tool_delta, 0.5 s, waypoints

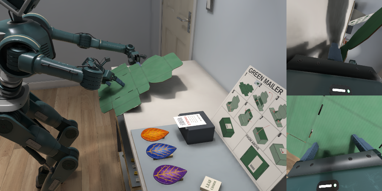R -161 681 1349, 59 73 36, 73 -28 -63, 110. L -17 668 1514, 38 33 -87, 8 -94 -32, 0. Base. Camera 1479, 0 49 87, 100 0 0

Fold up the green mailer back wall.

R497501506510485503499 L479513536500496501500
